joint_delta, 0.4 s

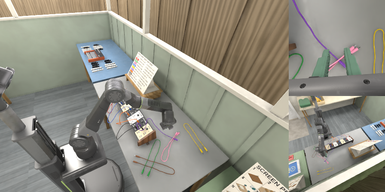R joints 17 43 69 27 55 63, 660 -160 137, 35 28 -90, 94 -9 33, 26. Torso joints 461. Base. Camera 164 -660 1012, 37 66 -65, 88 -47 2

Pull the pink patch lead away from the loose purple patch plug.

R500528499488430820500 B500500500
